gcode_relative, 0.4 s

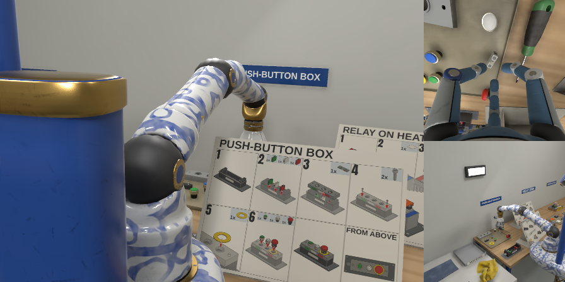R 690 -64 82, 0 0 -100, -50 -86 0, 32, tips 0 -24 146, 21 12 146, -20 12 146. Base. Camera -471 -244 468, 94 25 -23, 26 -96 3

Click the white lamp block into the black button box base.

G91 G1 X-0.1 Y1.5 Z-26.7 A0.5 B-0.5 C0.3 S31.8
